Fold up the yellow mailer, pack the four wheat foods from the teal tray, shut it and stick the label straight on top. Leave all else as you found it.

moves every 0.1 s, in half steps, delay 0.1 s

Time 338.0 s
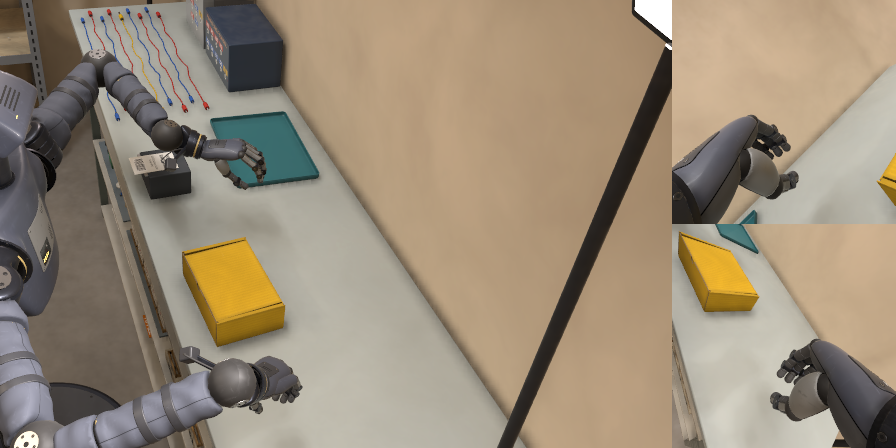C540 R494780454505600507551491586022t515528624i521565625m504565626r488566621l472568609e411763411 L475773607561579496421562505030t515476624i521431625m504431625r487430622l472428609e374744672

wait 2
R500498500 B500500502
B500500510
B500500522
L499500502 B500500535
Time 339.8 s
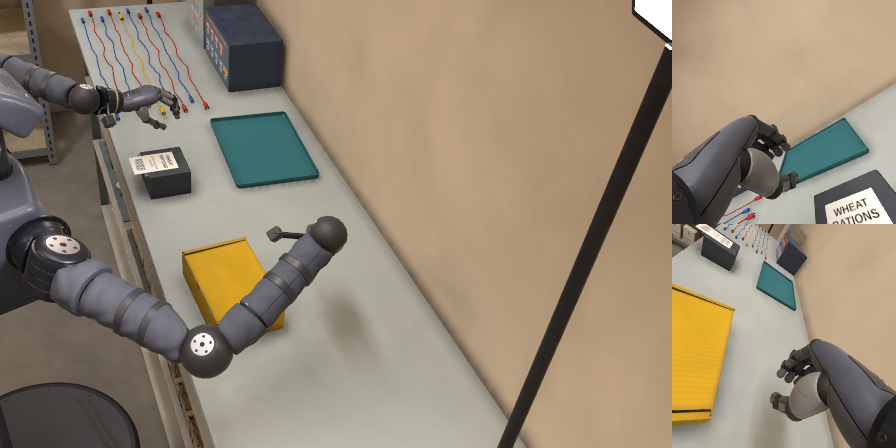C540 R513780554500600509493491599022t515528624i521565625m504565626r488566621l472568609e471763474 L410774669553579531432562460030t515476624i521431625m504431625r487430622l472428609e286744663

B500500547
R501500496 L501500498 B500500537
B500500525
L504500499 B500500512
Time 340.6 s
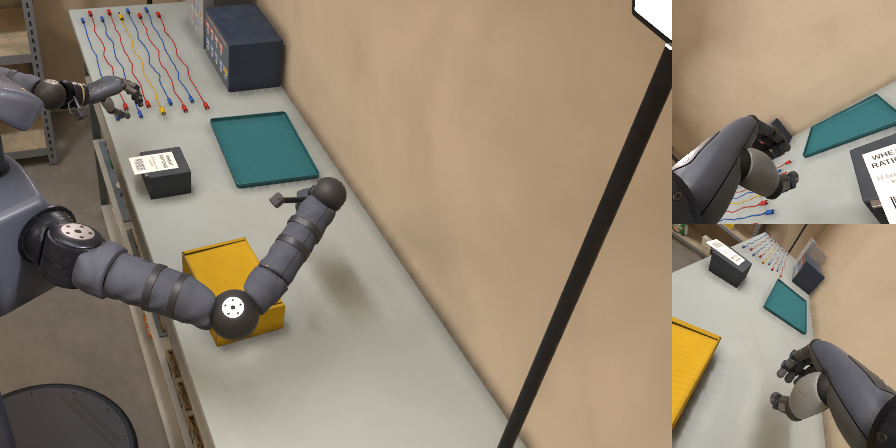C540 R508780574498600508481492598022t515528624i521565625m504565626r488566621l472568609e475763486 L392774675548579537438561451030t515476624i521431625m504431625r487430622l472428609e272744654

R496494487 B446503447
B443503446
R498500501 B445503449
B453502457
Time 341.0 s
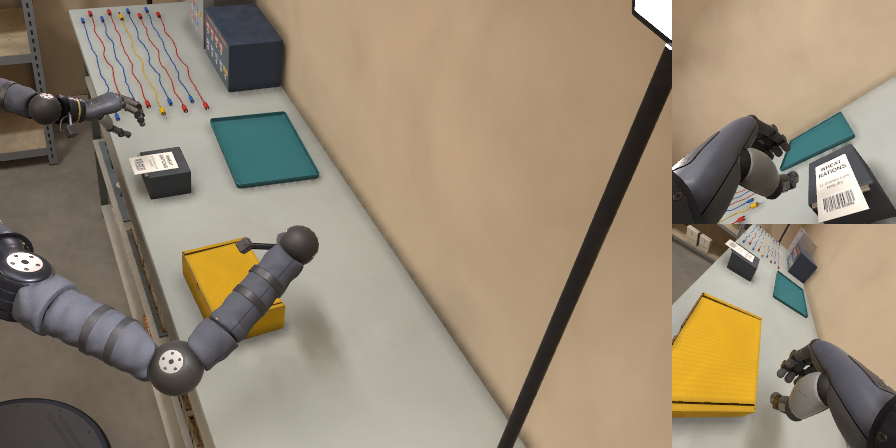C540 R495780526500600509497491600022t515528624i521565625m504565626r488566621l472568609e444763442 L397773646554579529431562463030t515476624i521431625m504431625r487430622l472428609e277744647

B465501468
R502502506 B481501482
R505504509
L505506509
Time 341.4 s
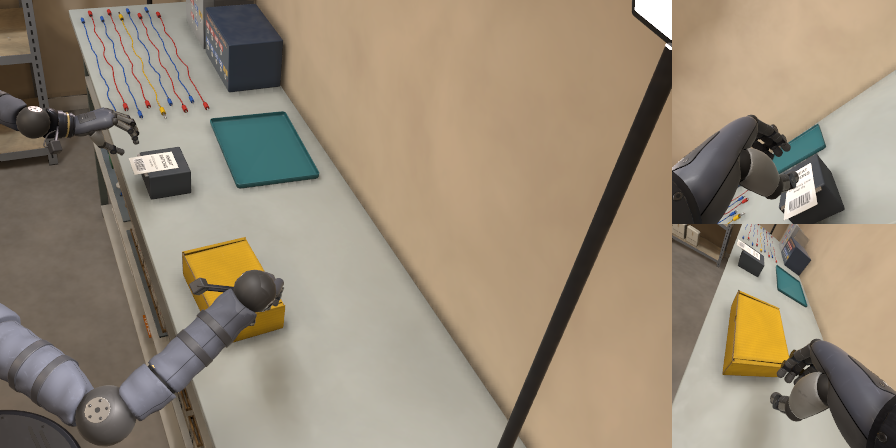C540 R484779504501600509506491599022t515528624i521565625m504565626r488566621l472568609e431763429 L397773632557579525428562469030t515476624i521431625m504431625r487430622l472428609e277744643

hold
hold
hold
hold
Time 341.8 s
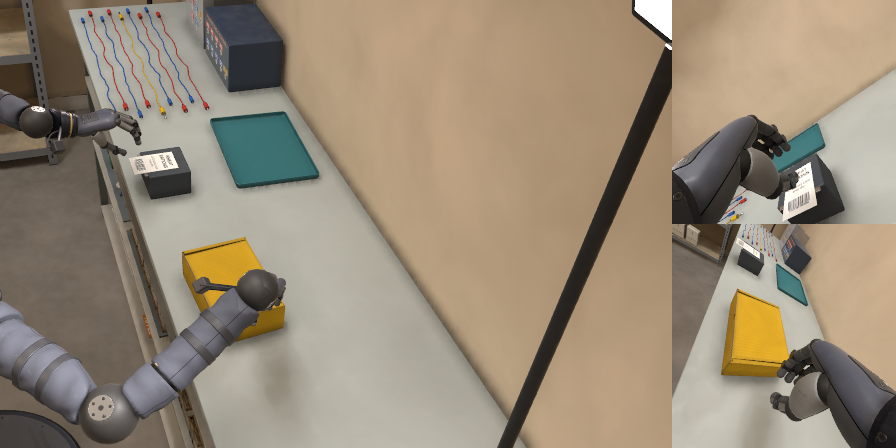C540 R485780506501600509505491599022t515528624i521565625m504565626r488566621l472568609e432763429 L397773633556579525428562468030t515476624i521431625m504431625r487430622l472428609e277744643

hold
hold
hold
hold
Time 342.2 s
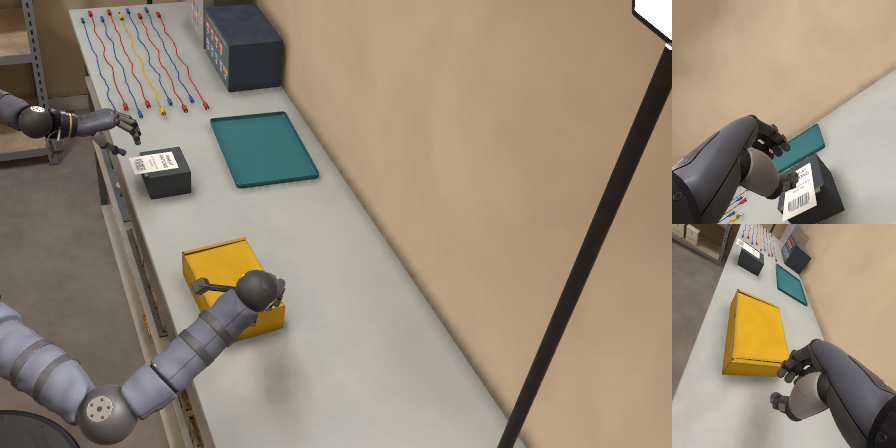C540 R485780506501600509506491599022t515528624i521565625m504565626r488566621l472568609e432763429 L398774633556579524428561468030t515476624i521431625m504431625r487430622l472428609e277744643

R496500493 L483510507503500495500
R495500489500502500500 L468524518504500491500
L452540528506500484500
L447552534509502481500
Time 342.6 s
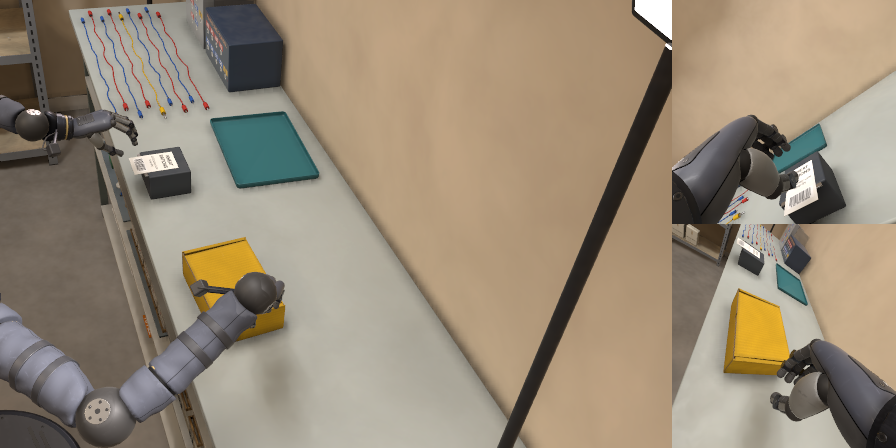C540 R485780504501600509507491599022t515528624i521565625m504565626r488566621l472568609e431763428 L393777635560576526431566469030t515476624i521431626m504430625r487430622l472428609e269750641

L459568532508502485500
L481576528504500491500
L495566520503500495500
L502550514503500497500
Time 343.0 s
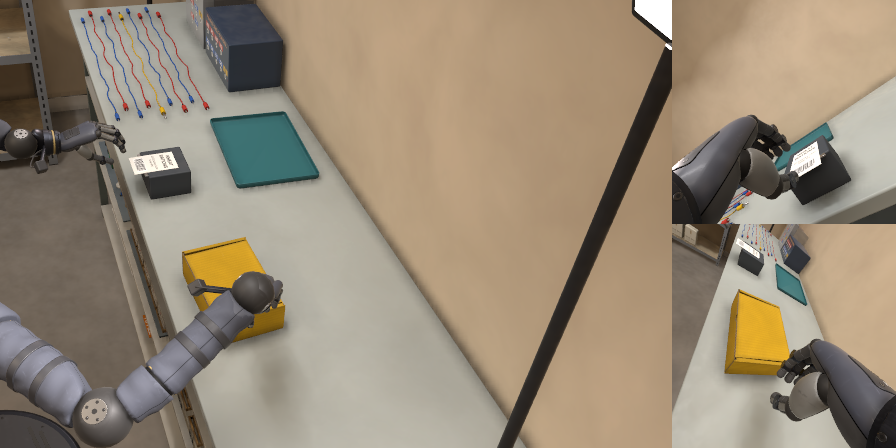C540 R484780504501600509506491599022t515528624i521565625m504565626r488566621l472568609e431763428 L386791642567568529438573473030t515476624i521431625m504430625r487430622l472428609e263755639

L502526508501500498500
hold
hold
L499498498
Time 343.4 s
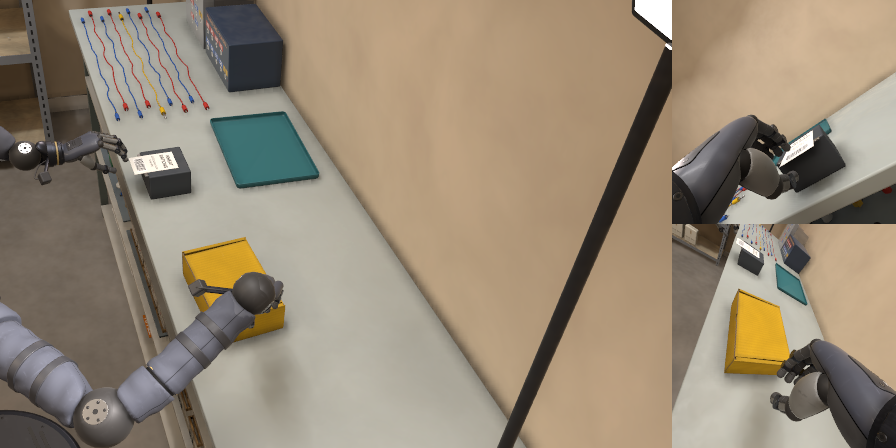C540 R484780504501600509506491599022t515528624i521565625m504565626r488566621l472568609e431763428 L387796644568567529439574473030t515476624i521431625m504430625r487430622l472428609e264756640

L502500499
L510504506
L519508509
L528510511e533494515
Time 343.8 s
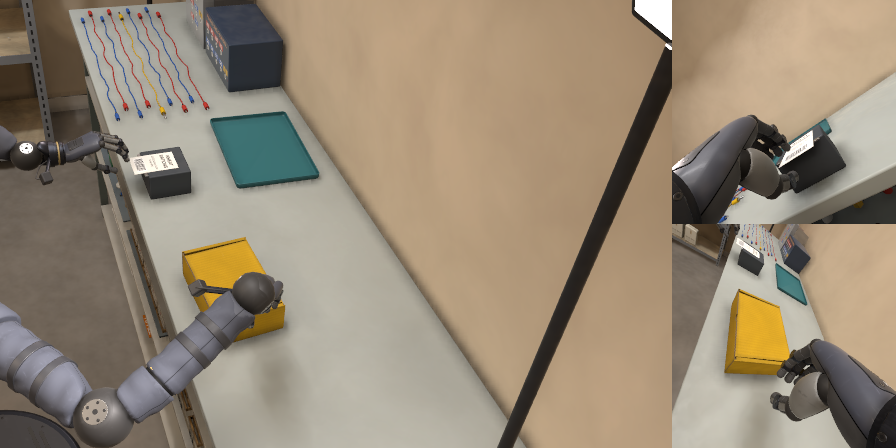C540 R484780504501600509506491599022t515528624i521565625m504565626r488566621l472568609e431763428 L389796644568567529439574473030t515476624i521431625m504430625r487430622l472428609e267756641

L531510514t500496500i500504500m500504500r500504500l500504500
L526506511t500496499i500502499m500501499
L521506509t500497500i500503500m500503500
L519504509t500497499i500502500m500501500
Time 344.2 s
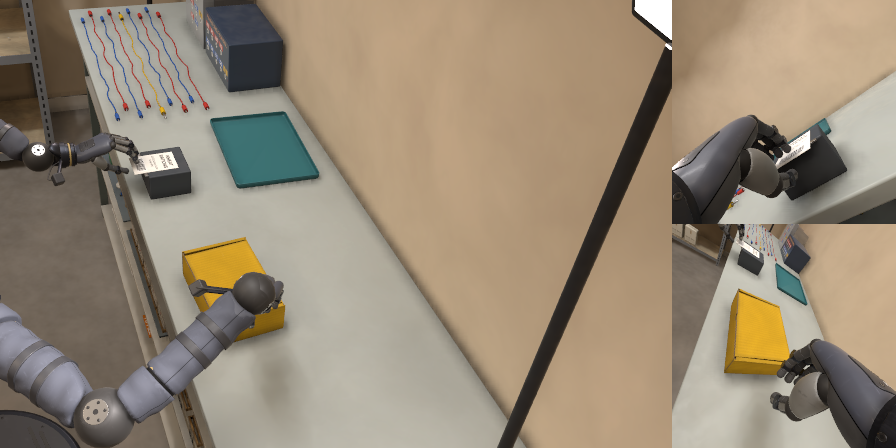C540 R484780504501600509506491599022t515528624i521565625m504565626r488566621l472568609e431763428 L395798647568567529439574473024t515472624i521433625m504433625r487434622l472432609e273756643

L517502508t501492498i500505499m500502500
L510500506t500499500i500501500m500501500
L504500501t500496500i500502500m500501500
Lt499504501i500498500
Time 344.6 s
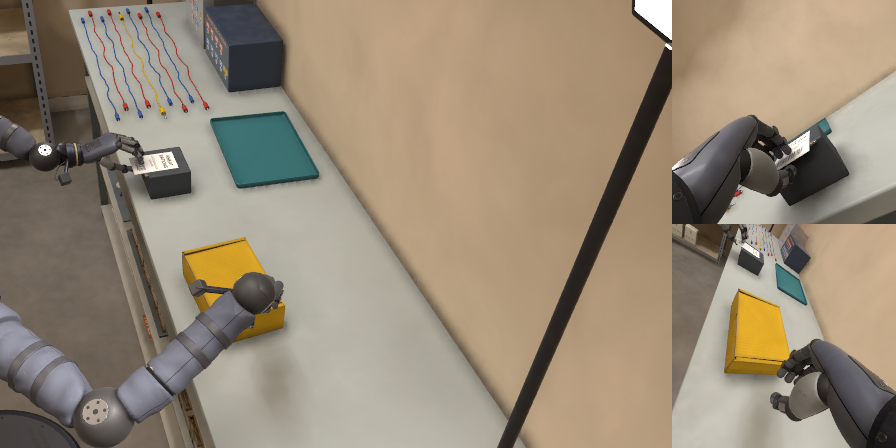C540 R484780504501600509506491599022t515528624i521565625m504565626r488566621l472568609e431763428 L397799648568567529439574473017t515468624i521437625m504435625r487434622l472432609e276756644

Lt500500501i500503500m500504500r500505500l500504500
Lt500498500i500504500m500504500l500505500
Lt500497500i500503500m500505500r500506500l500505500
Lt500496500i500504500m500505500r500506500l500505500
Li500504500m500505500r500506500l500505500
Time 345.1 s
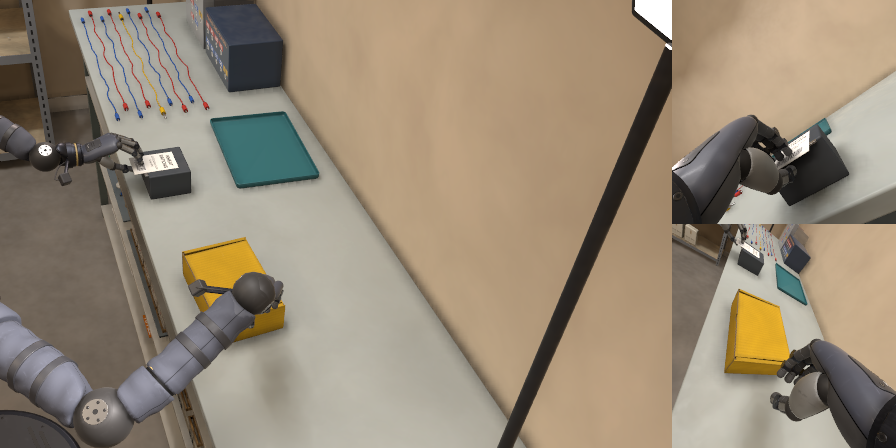C540 R484780504501600509506491599022t515528624i521565625m504565626r488566621l472568609e431763428 L397799648568567529439574473012t515467624i521440625m504439625r487440622l472437609e276756644

Lt500497500m500499500r500506500l501505500
Lt500496500i500504500m500499499r500506500l501505500
Li500499500l500505500
Lt500498499i500501499m500501500r500502499l500502500
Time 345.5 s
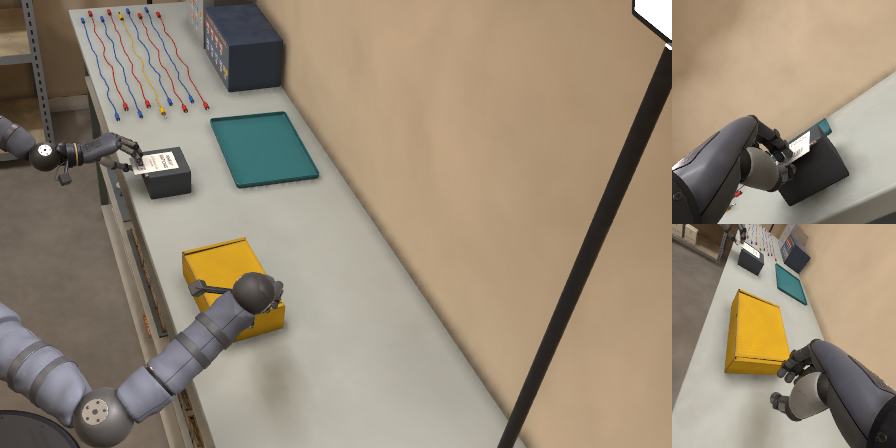C540 R484780504501600509506491599022t515528624i521565625m504565626r488566621l472568609e431763428 L397798648568567529439574474008t515464625i521443626m504440625r487445623l473444609e276756644

Lt501493497i500504498m500503499
Lt501492497i500505498
Lt501492497m500503499r501504498
L498500501t501492498i499506499
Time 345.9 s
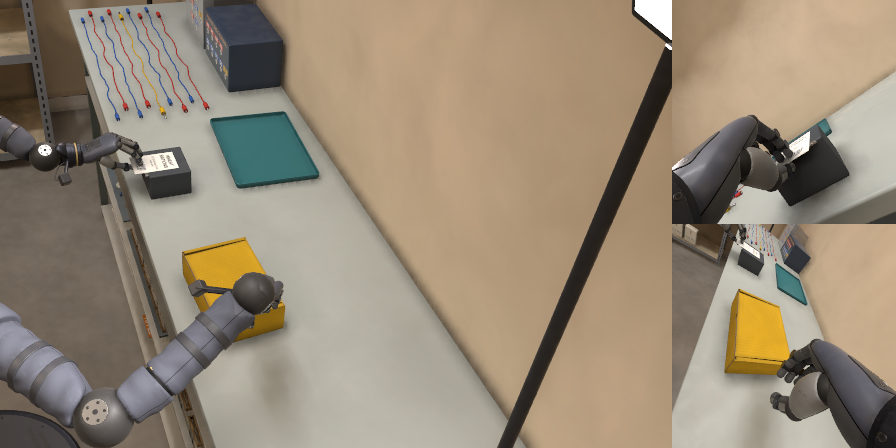C540 R484780504501600509506491599022t515528624i521565625m504565626r488566621l472568609e431763428 L397798648568567530439575474004t515462623i521443625m504441624r487444622l473445609e276756644

L496492499i499506498
L493484496t500492498i499507498m500503499
L490476494t500493497i500508497m500503499l500501500
L486472494t500493497i500508497
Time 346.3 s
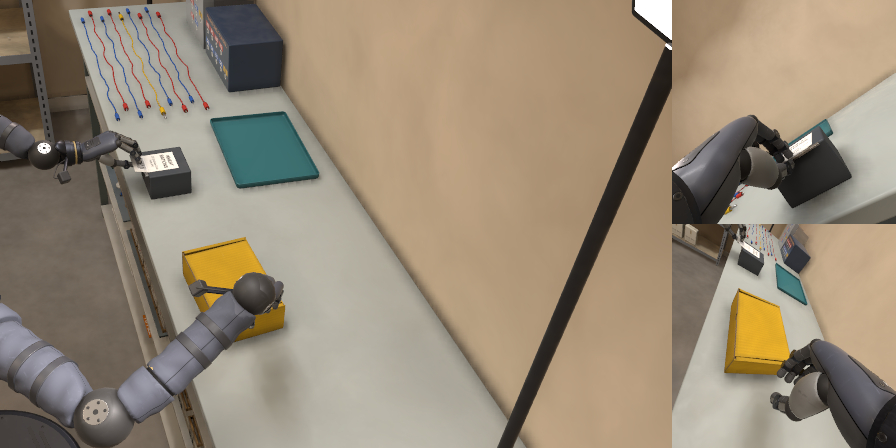C540 R485780504501600509506491599022t515528624i521565625m504565626r488566621l472568609e431763428 L397796648568567529439574474000t516458623i520444625m504443624r488447621l473445609e274755643

L486470494
L488470495m500503499
L489468497
L488464493
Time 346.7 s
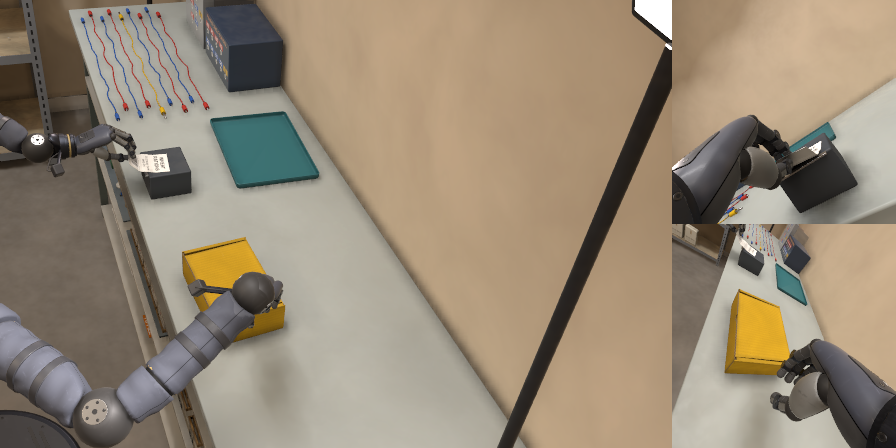C540 R484780504501600509506491599022t515528624i521565625m504565626r488566621l472568609e431763428 L394790647568567529439574473000t515457622i521446624m504444624r488449621l472446609e269754641

L485460492
L486456494
L486452494t500495498
L486448494
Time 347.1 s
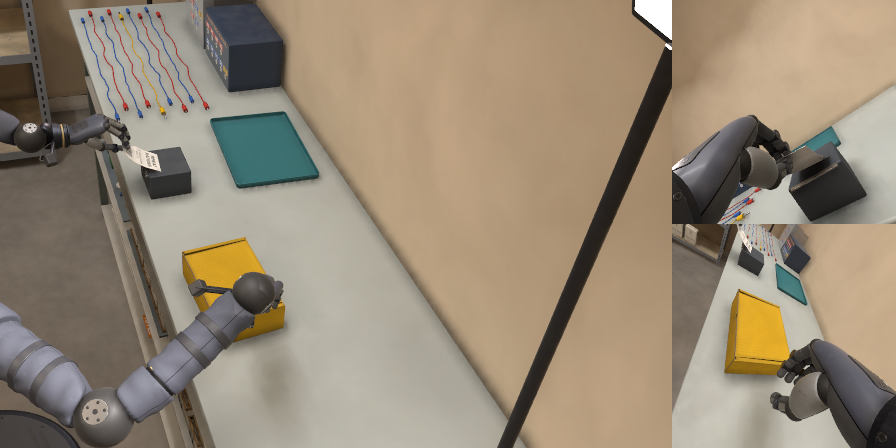C540 R484780504501600509506491599022t515528624i521565625m504565626r488566621l472568609e431763428 L391781645568567529439574473000t515457622i521446624m504445624r488449621l472446609e264753639

L486450494
L488458493
L493476498
hold
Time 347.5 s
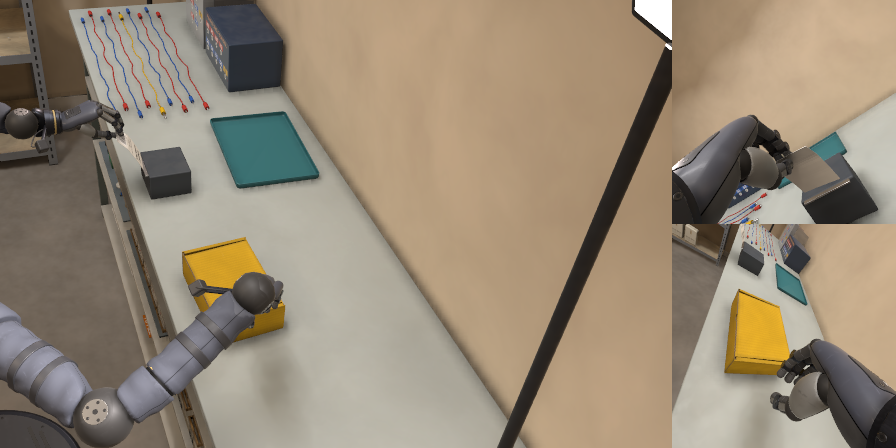C540 R484780504501600509506491599022t515528624i521565625m504565626r488566621l472568609e431763428 L388771644568567529439574473000t515458622i521447624m504445624r488449621l472446609e260752638

L500500500
Lt500495499
L503500495m501503499
L521500478
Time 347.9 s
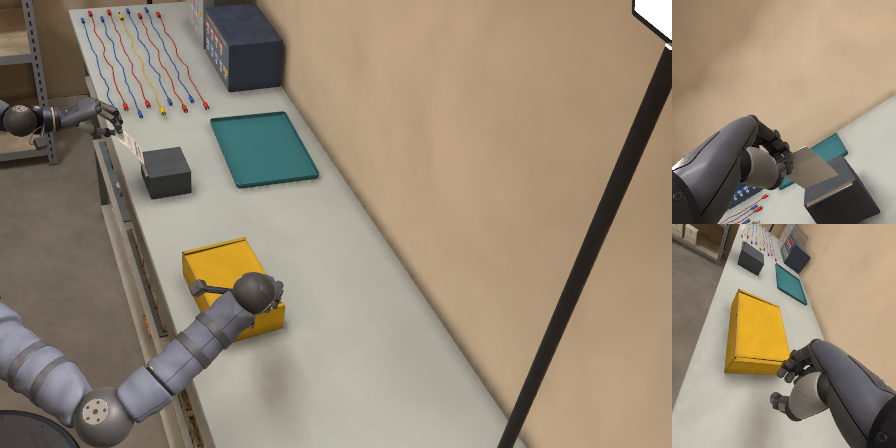C540 R484780504501600509506491599022t515528624i521565625m504565626r488566621l472568609e431763428 L388771644568567529439574473000t515458622i521447624m504445624r488449621l472446609e261752638

L541500455t500494498l500501500e557476523
L561502437
L570500424502498499500
L574502417500498500500
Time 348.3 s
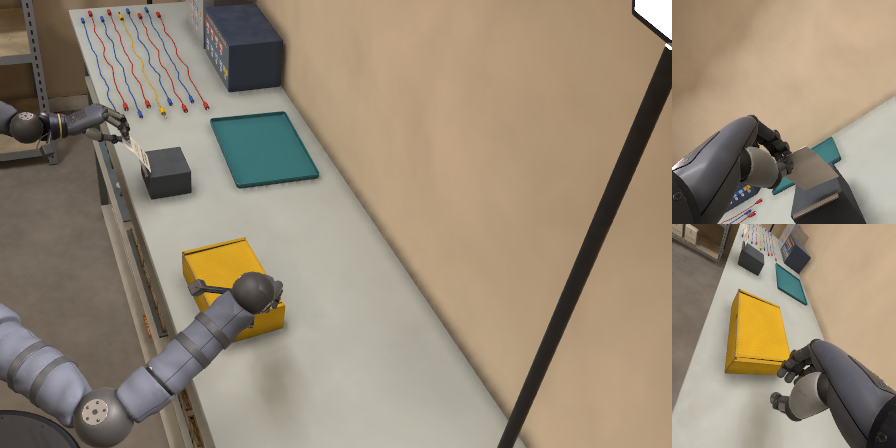C540 R484780504501600509506491599022t515528624i521565625m504565626r488566621l472568609e431763428 L397771633568567529439574473000t515458623i521447624m504445624r488449621l472447609e278747644

L576500416500498500500m500504498e638472517
L576500416e642470503
L576502416500498500500e641476491
L576500416e637484478
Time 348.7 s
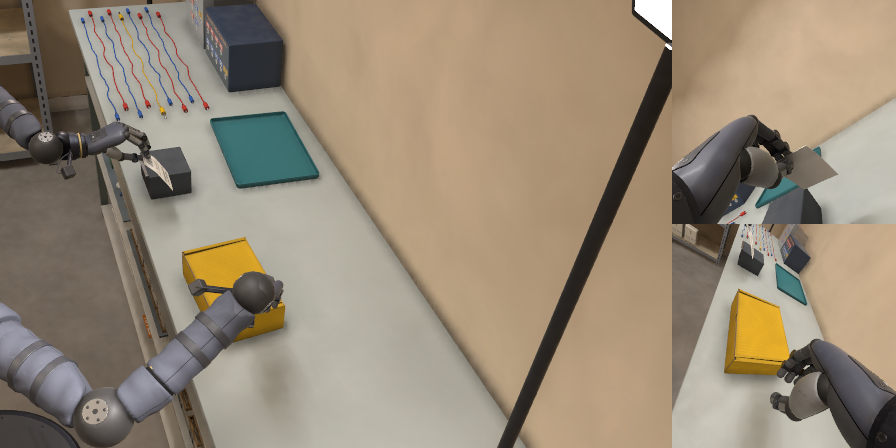C540 R484780504501600509506491599022t515528624i521565625m504565626r488566621l472568609e431763428 L413771615568567530439574473000t515458623i521447624m504445624r488449621l472447609e308741645

L576500416e632490467
L574500417500498500500e627492456
L574500417e622496445
L574500415e608500442
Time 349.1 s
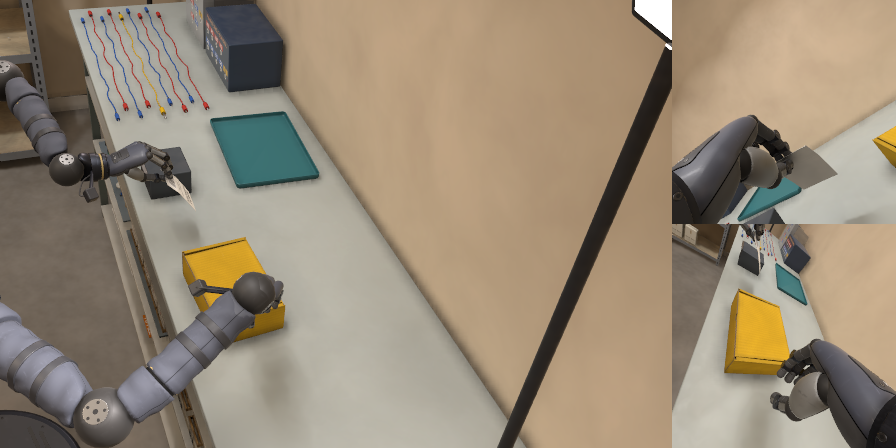C540 R484780504501600509506491599022t515528624i521565625m504565626r488566621l472568609e431763428 L429772598567567531439574472000t515458623i521447624m504445624r488449621l472447609e335739635

L574500415e600504436
L574500417500498500500e594504430
L574500417e588508423
L574502417e579508419
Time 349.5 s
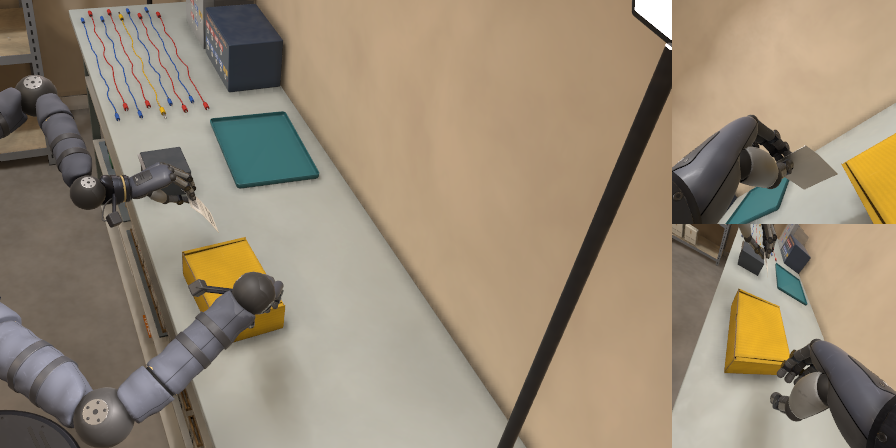C540 R484780504501600509506491599022t515528624i521565625m504565626r488566621l472568609e431763428 L444772582567567532439574471000t515458623i521447624m504445624r488449621l472447609e351740625

L574500417e572510415
L574500417501498498500e565528415
R499500504 L572500417e561558414
R502504522498494501500 L565510428500498500500e549574422
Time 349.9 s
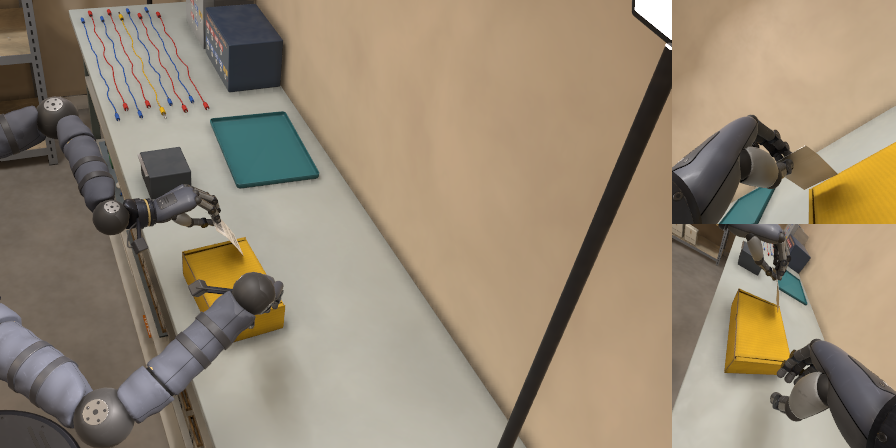C540 R484780504501600509506491599022t515528624i521565625m504565626r488566621l472568609e431763428 L461772561567567533440574470000t515458623i521447624m504445624r488449621l472447609e370747602

R507508546496486499500 L552520442499500502500e535572432
R508510564494482500500 L526536468497500505500e516566460
R508510573494480500500 L501546489496500507500e503560487
R509508576495480497500 L487542497494500510500
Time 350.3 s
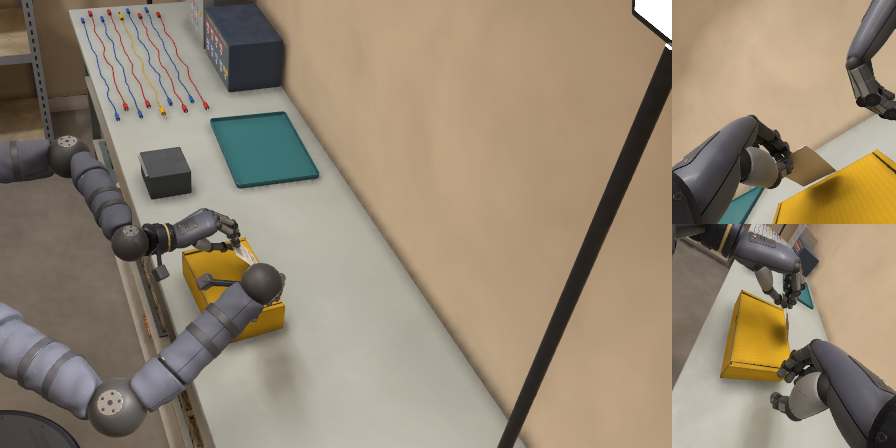C540 R486782512500600506498494600022t515528624i521565625m504565626r488566621l472568609e436765437 L470777550564569533438572469000t515458623i521447624m504445624r488449621l472447609e375758592

R507512575493480498500 L480540495491502513500
R508512573494480500500 L483532492490502517500
R508512573494480500500 L485530492490500522500
R508512566496482499500 L486524494490500522500e502490499
